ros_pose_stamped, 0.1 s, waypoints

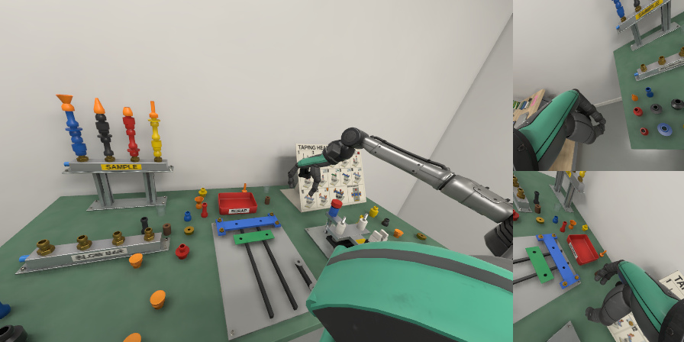R 329 -586 165, -2 1 -100, 100 -1 -2, 54, tips 15 12 124, 24 81 125, 7 81 125, -10 40 66, -21 40 59. L 525 223 214, -1 1 -100, -99 17 1, 0, tips 12 -38 123, 19 -48 125, 6 -44 68, -10 -41 60, -22 -40 55. Base. Head -50 17. Camera 142 -72 430, 55 -73 -40, -75 -64 13
right_pose: {position: {x: 0.3288, y: -0.5857, z: 0.1654}, orientation: {x: -0.710, y: -0.704, z: 0.003, w: 0.009}}
right_gripper: {position: 0.0537}
right_thumb: {thumb_x: 0.0150, thumb_y: 0.0124, thumb_z: 0.1243}
right_index: {index_x: 0.0241, index_y: 0.0809, index_z: 0.1250}
right_middle: {middle_x: 0.0066, middle_y: 0.0814, middle_z: 0.1250}
right_ring: {ring_x: -0.0100, ring_y: 0.0402, ring_z: 0.0658}
right_little: {little_x: -0.0215, little_y: 0.0396, little_z: 0.0593}
left_pose: {position: {x: 0.5252, y: 0.2230, z: 0.2142}, orientation: {x: 0.646, y: -0.763, z: -0.005, w: 0.000}}
left_gripper: {position: 0.0000}
left_thumb: {thumb_x: 0.0122, thumb_y: -0.0383, thumb_z: 0.1233}
left_index: {index_x: 0.0193, index_y: -0.0478, index_z: 0.1246}
left_middle: {middle_x: 0.0062, middle_y: -0.0439, middle_z: 0.0682}
left_ring: {ring_x: -0.0096, ring_y: -0.0411, ring_z: 0.0603}
left_little: {little_x: -0.0215, little_y: -0.0402, little_z: 0.0551}
base: {forward: 0.0000, left: 0.0000, turn_left: 0.000}
head: {pan: -0.871, tilt: 0.298}

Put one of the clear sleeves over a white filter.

right_pose: {position: {x: 0.3616, y: -0.5961, z: 0.1540}, orientation: {x: -0.766, y: -0.643, z: 0.002, w: 0.005}}
right_gripper: {position: 0.0538}
right_thumb: {thumb_x: 0.0154, thumb_y: 0.0122, thumb_z: 0.1242}
right_index: {index_x: 0.0241, index_y: 0.0811, index_z: 0.1251}
right_ring: {ring_x: -0.0100, ring_y: 0.0404, ring_z: 0.0652}
right_little: {little_x: -0.0212, little_y: 0.0395, little_z: 0.0587}
left_pose: {position: {x: 0.5252, y: 0.2229, z: 0.2145}, orientation: {x: 0.651, y: -0.759, z: -0.005, w: -0.002}}
left_gripper: {position: 0.0001}
left_thumb: {thumb_x: 0.0131, thumb_y: -0.0403, thumb_z: 0.1225}
left_index: {index_x: 0.0194, index_y: -0.0505, index_z: 0.1245}
left_middle: {middle_x: 0.0062, middle_y: -0.0439, middle_z: 0.0674}
left_ring: {ring_x: -0.0099, ring_y: -0.0403, ring_z: 0.0603}
left_little: {little_x: -0.0212, little_y: -0.0402, little_z: 0.0552}
base: {forward: 0.0000, left: 0.0004, turn_left: 0.001}
head: {pan: -0.853, tilt: 0.302}
